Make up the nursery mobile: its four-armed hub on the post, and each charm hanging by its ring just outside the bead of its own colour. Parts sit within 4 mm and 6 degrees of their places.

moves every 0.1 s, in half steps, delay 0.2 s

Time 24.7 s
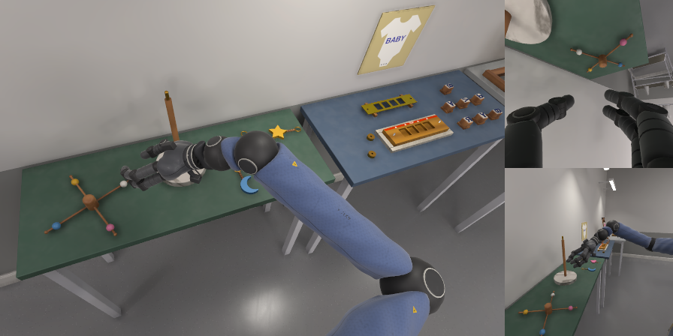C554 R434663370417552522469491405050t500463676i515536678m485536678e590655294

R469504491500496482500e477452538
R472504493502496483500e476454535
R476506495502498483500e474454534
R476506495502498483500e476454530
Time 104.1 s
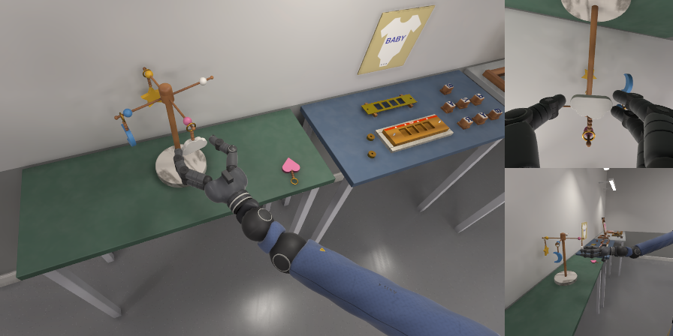C554 R473657380440498580420499440080t500448676i515551678m485551678e612633251

R510486494492492476500
R511484496487486467500
R509482500487480460500e514446485
R509482504486476457500e506452501
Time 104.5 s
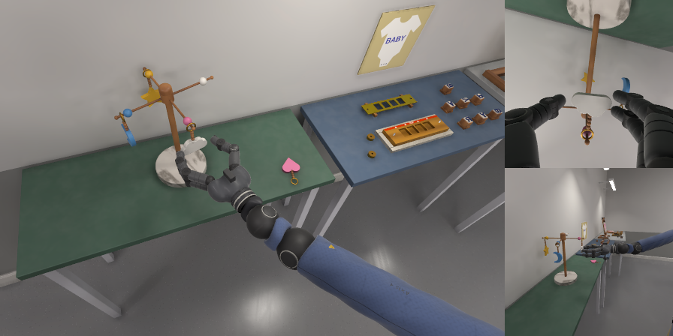C554 R475657378438506578422506438080t500448676i515551678m485551678e614626248

R509484509484472456500
R507484513484468456500
R505484516484462456500
R506484519482454455500
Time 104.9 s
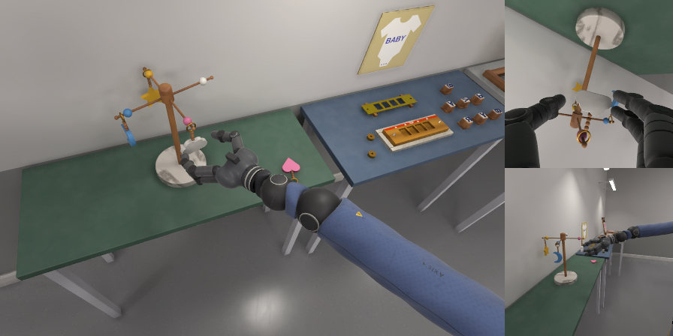C554 R477655379432533565438521424080t500448676i515551678m485551678e615614250

R505484521482450460500
R503484521482446464500e448418608
R502482523481442470500e432412618
R499478524480440477500e418414624
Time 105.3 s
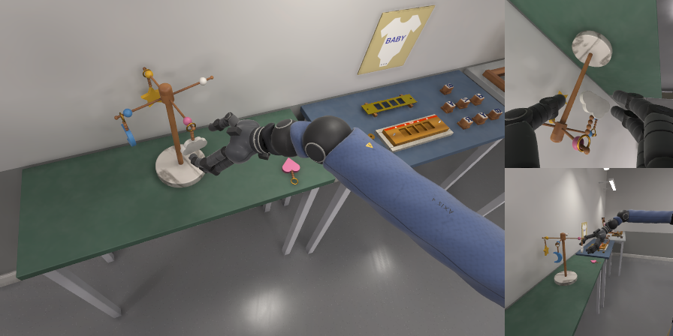C554 R479653382429561537473525407080t500448676i515551678m485551678e610599266

R496478522481444484500e410418618
R493478519483448489500e406418607
R494476517485452495500
R491476513486456497500
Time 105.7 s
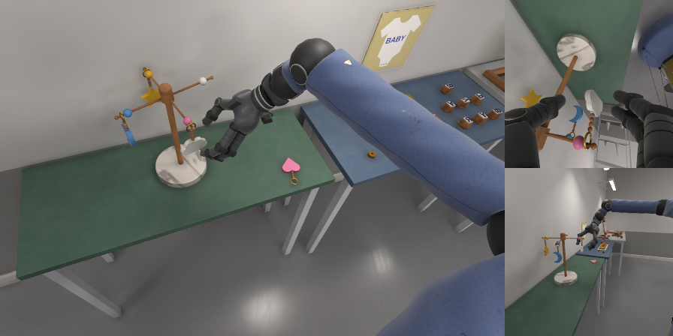C554 R481650386433574498518513402080t500448676i515551678m485551678e595582291

R489478513487460500500
R487484509490468502500
R487490503492478503500e416442547
R492496498495488502500e445456526
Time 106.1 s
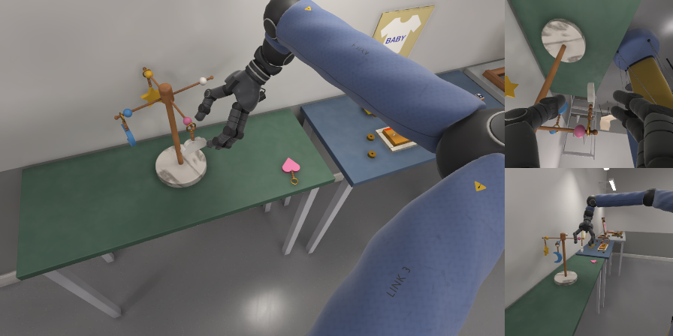C554 R481645389439573469548503412080t500448676i515551678m485551678e574565310

Re472474511
hold
hold
hold
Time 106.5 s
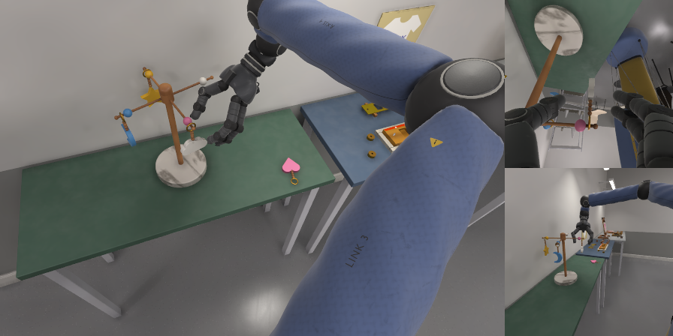C554 R479644389442570460557500418080t500448676i515551678m485551678e563556315

hold
R495500497t500503500i500497500m500497500
R494504495501498498500t500505500i500495500m500495500
R492510494t500505500m500495500
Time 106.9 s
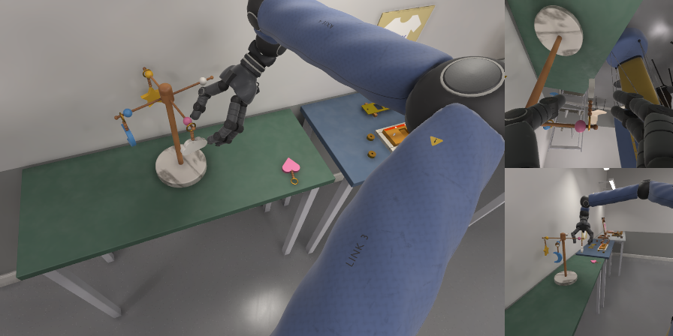C554 R479644389442570460557500418080t500448676i515551678m485551678e563556315

R488514492t500505500i500495500m500495500
R489514490t500505500i500495500m500495500
R489512490t500505500i500495500m500495500
R487512489t500505500i500495500m500495500
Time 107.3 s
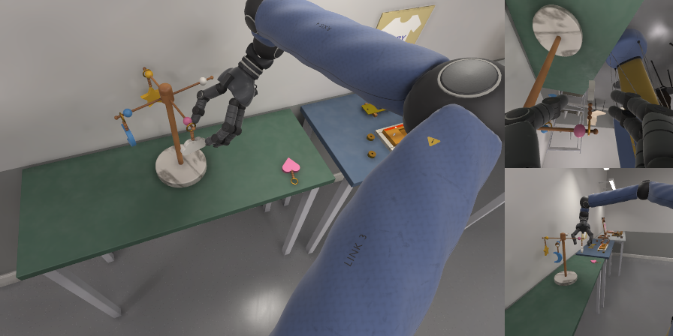C554 R478646389443571459558500418070t500453676i515546678m485546678e563557316

R487512489t500505500i500495500m500495500
R487510491t500505500i500496500m500495500
R487510491t500505500i500495500m500495500
R488508492t500505500i500496500m500495500
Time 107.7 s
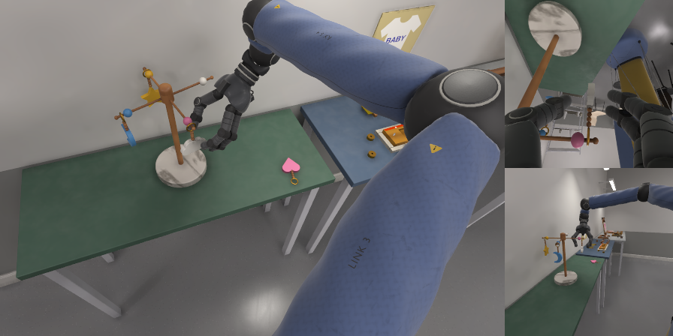C554 R476650387443571459558500418058t500459676i515540678m485540678e565560315

R490506493t500505500i500496500m500495500
R492504494t500505500i500496500m500495500
R494504495t500505500i500496500m500495500
Rt500504500i500496500m500495500
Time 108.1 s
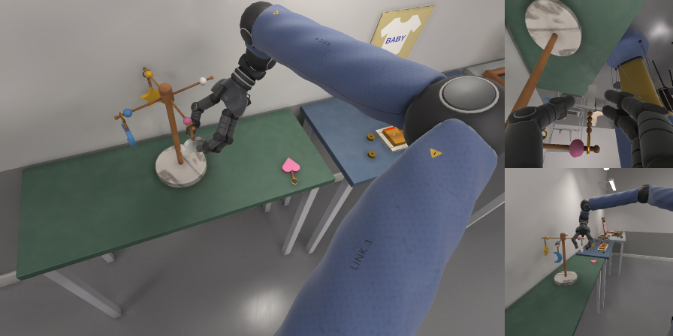C554 R474652385442571459558500418047t500465676i515536678m485534678e566562315

R495500497t500504500i500496500m500495500
R495498497t500504500i500496500m500495500
Rt500504500i500496500m500495500
Rt500504500i500496500m500495500
